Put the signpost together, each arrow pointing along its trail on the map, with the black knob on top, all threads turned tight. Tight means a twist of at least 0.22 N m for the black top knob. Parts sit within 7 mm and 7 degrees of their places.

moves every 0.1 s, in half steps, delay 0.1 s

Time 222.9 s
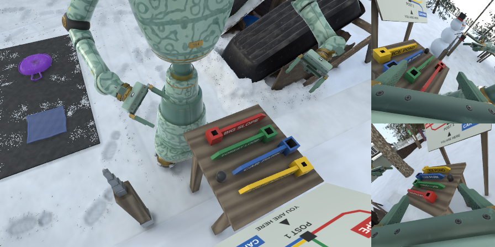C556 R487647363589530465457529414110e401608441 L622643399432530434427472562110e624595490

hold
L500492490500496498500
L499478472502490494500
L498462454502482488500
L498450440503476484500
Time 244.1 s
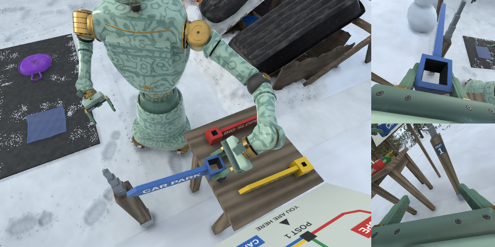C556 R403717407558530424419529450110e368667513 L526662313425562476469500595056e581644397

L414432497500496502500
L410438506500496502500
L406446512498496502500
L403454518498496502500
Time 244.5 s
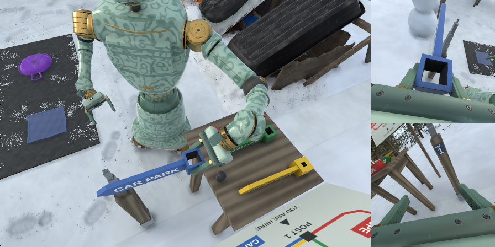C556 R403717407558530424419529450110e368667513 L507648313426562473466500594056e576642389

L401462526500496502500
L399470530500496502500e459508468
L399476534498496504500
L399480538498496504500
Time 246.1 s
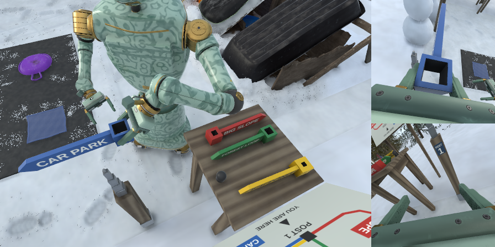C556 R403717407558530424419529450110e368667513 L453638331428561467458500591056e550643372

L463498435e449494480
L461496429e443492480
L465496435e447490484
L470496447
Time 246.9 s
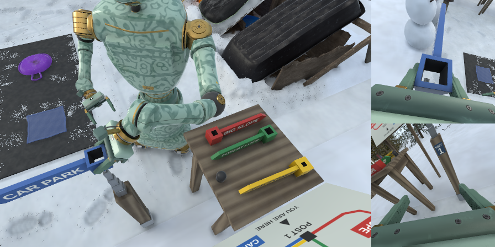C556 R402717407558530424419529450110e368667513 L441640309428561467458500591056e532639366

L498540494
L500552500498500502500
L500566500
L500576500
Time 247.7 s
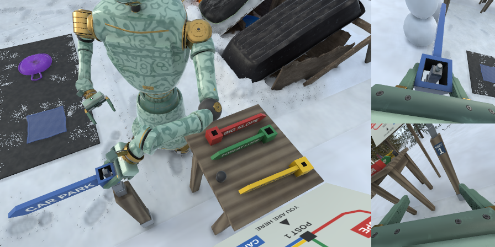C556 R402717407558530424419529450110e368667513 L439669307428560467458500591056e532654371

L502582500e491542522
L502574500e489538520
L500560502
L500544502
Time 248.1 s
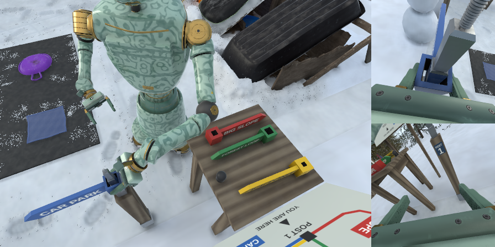C556 R402717407558530424419529450110e368667513 L440687307428560467458500591056e530662376

L500530500
L502524500
L500522502
L500524502
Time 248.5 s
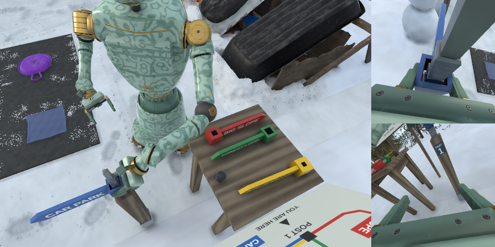C556 R402717407558530424419529450110e368667513 L440694307428560466458500591056e529665378

L500532500
L500540498
L500540498
L500536498
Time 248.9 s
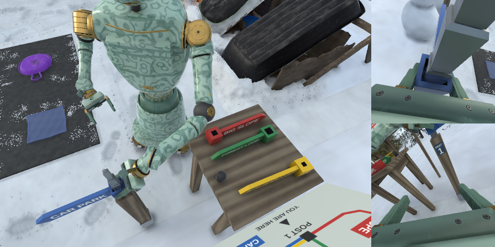C556 R402717407558530424419529450110e368667513 L439701307428561467458500591056e528668379

L500528498
L500518498
L500508498
hold
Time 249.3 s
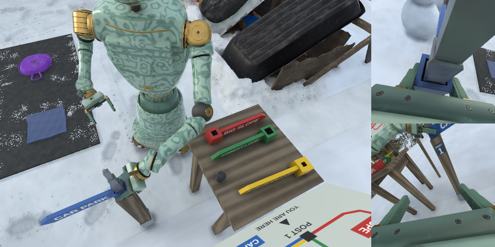C556 R402717407558530424419529450110e368667513 L439707307428560467458500591056e526670381

hold
L500500500
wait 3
L500500500500500500526
hold
hold
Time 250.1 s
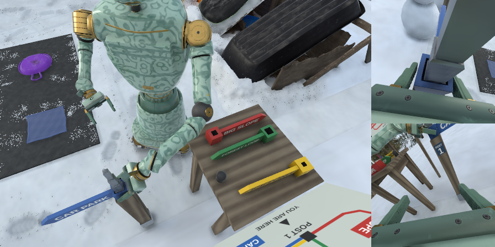C556 R402717407558530424419529450110e368667513 L440707307428561467458500591081e526670381

hold
L506492504
L520482509
L537468517
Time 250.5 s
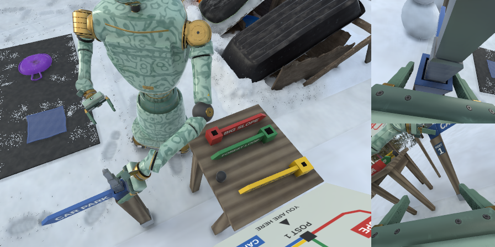C556 R402717407558530424419529450110e368667513 L440706308428561467458500591082e527670381

L553454526
L565446531
L569442533
L567444531
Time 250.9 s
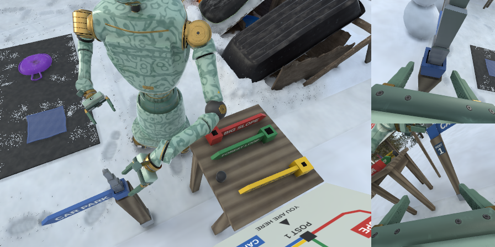C556 R402717407558530424419529450110e368667513 L453696313428560466458500591082e540669383

L559450530
L549458524
L535470519
L522480511
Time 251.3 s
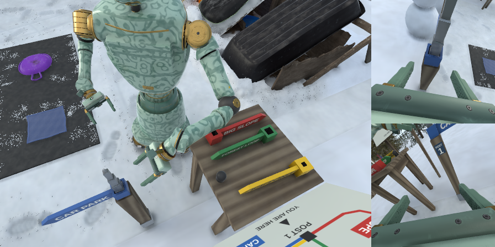C556 R402717407558530424419529450110e368667513 L464686319428560466458500591082e554665386

L510490506500500500500
hold
hold
hold
B499505504
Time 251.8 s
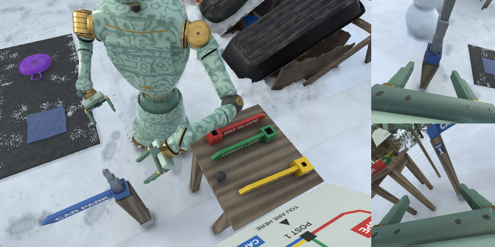C556 R402717407558530424419529450110e368667513 L466684320428560466458500591082e558664387

B497516512
B494529521
B492539529
L504498502 B491544533
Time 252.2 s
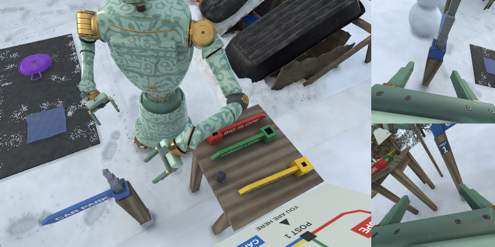C556 R411717405560530426420529447110e373667510 L478684320429561464455500589082e567664391

B490544534
B491540530
B493532524
B496520515
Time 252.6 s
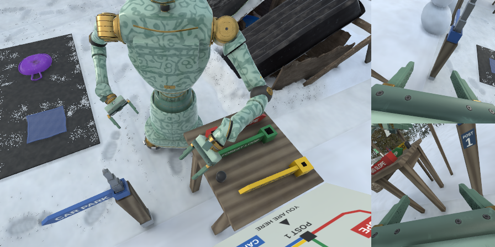C556 R438717401567530432426529439110e389667502 L513684324433560457446500584082e594664403

hold
hold
hold
hold
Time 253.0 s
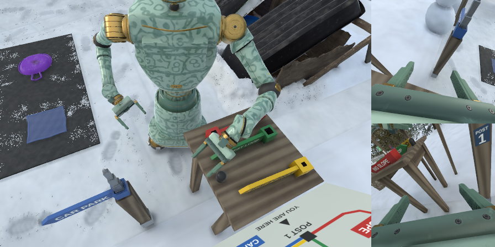C556 R445717401569530434427529437110e394667500 L522684325434560455444500583082e601664406

hold
hold
hold
L521496513
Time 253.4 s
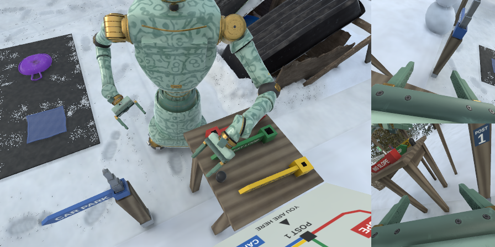C556 R445717401569530434427529437110e394667500 L522684325434560455444500583082e601664406

L543494524500502500500
L563490536500504500500
L578490545502506498500
L586490551502506498500
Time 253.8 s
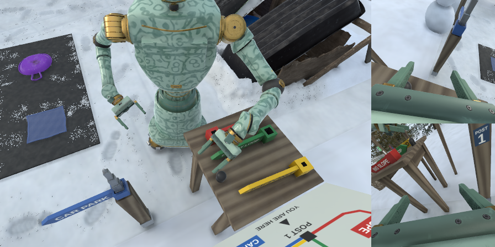C556 R445717401569530434428529437110e394667500 L530683330434560456445500584082e608662412

L590490553502506500500
L592492554500506500500
L592494554500506498500
L592496554502506498500
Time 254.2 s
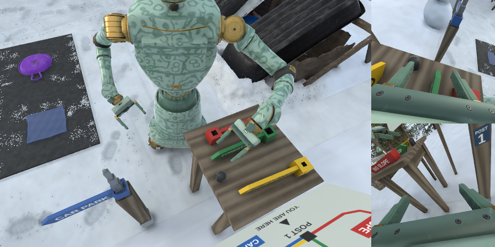C556 R445717401569530434428529437110e394667500 L549681341432561459448500586082e622654426

L592496554502506500500
L592498554502506500500
L594500554502506500500
L594502554502506500500
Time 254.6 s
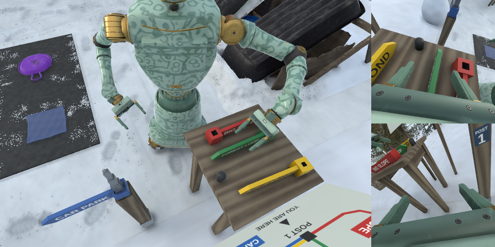C556 R445717401569530434428529437110e394667500 L567681351432562462451500587082e631640441

L590504553500508500500
Re500500500 L590506551500506498500e502374506
L590506549500504498500e494412504
L584506545500504500500
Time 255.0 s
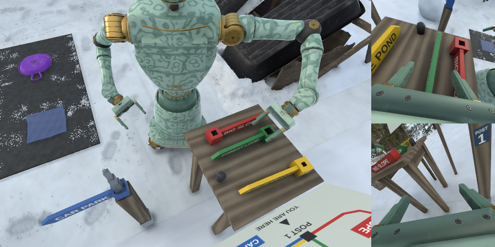C556 R445717401569530434427529437110e394667500 L589682364431563466456500590082e634615447

L572510541502504500500
L555510534502504500500
L539508524
L521504513
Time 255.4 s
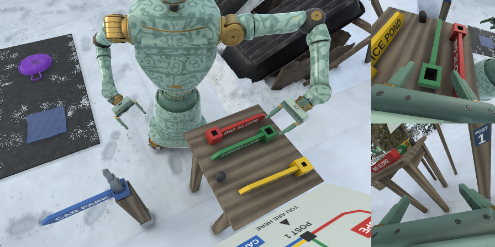C556 R445717401569530434427529437110e394667500 L605684372430564468458500591082e634607449

L506500504
hold
hold
hold
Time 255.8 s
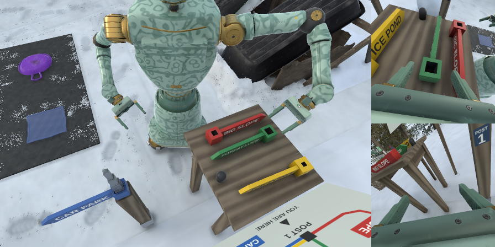C556 R445717401569530434427529437110e394667500 L608684374430564468458500591082e634607449

hold
L492518496
L486538493
L480552489498498498500
L475558487
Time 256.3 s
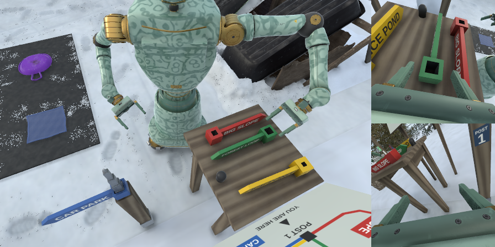C556 R445717401569530434427529437110e394667500 L606690373430564468458500591082e634611449

L476554489
L482546491
L486532493
L490520496
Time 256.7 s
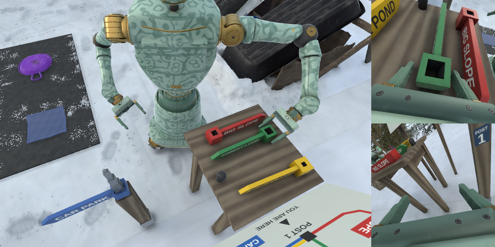C556 R445717401569530434427529437110e394667500 L601701370431564467458500591082e635623448

L496510498
hold
hold
L500500500500500500462
hold
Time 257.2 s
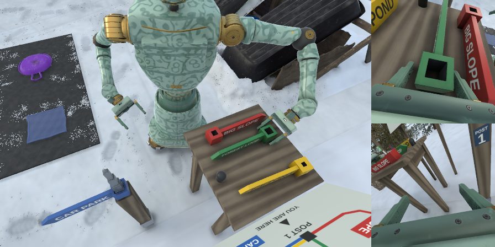C556 R445717401569530434427529437110e394667500 L600703370431564467458501591082e634626448

hold
hold
hold
hold
L498466502
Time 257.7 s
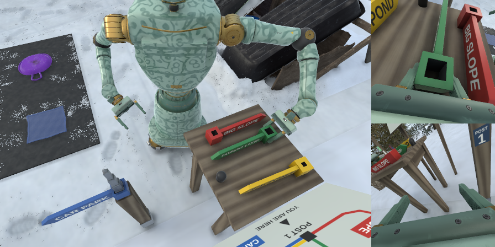C556 R445717401569530434427529437110e394667500 L600703370431564467458500591056e634627447

L498432502
L500408502
L500404502
L500418502
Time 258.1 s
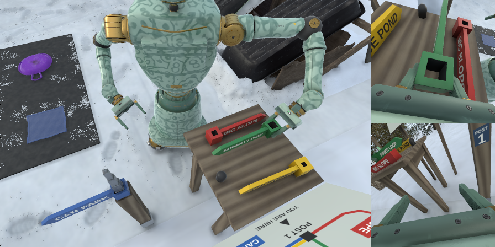C556 R445717401569530434427529437110e394667500 L600688370431565467457501590056e634615448

L498438500
L498466500
hold
hold
